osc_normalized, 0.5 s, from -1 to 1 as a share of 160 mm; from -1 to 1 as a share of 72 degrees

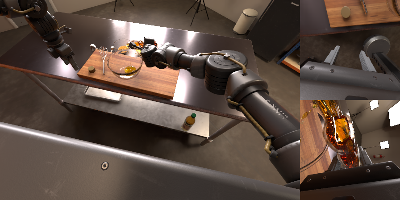R 752 171 192, 87 31 -38, 41 -6 91, 47. L 519 506 192, 0 0 -100, -38 -93 0, 60. Camera 117 15 667, 51 11 -86, 21 -98 0

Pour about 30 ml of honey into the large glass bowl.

[-0.012, -0.010, 0.000, 0.042, 0.015, -0.022, 0.28, 0.000, 0.000, 0.000, 0.000, 0.000, 0.000, -0.09]
